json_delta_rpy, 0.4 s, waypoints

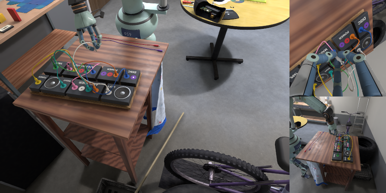R 560 28 1022, 23 26 -94, 84 44 32, 8, tips 0 -12 144, 8 3 145, -13 7 145. Base. Camera 1146 456 1478, -60 -21 -77, -27 96 -5

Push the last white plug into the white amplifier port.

{"arm": {"position": {"x": 102.9, "y": 3.0, "z": 19.9}, "rotation": {"roll": 6.7, "pitch": -19.9, "yaw": 13.8}, "grip": 0.00, "thumb": {"thumb_x": 0.0, "thumb_y": 0.5, "thumb_z": -0.5}, "index": {"index_x": -8.2, "index_y": -0.6, "index_z": -3.8}, "middle": {"middle_x": 10.0, "middle_y": -3.0, "middle_z": -4.0}}, "base": {"forward": -0.1, "left": 0.0, "turn_left": 0.0}}
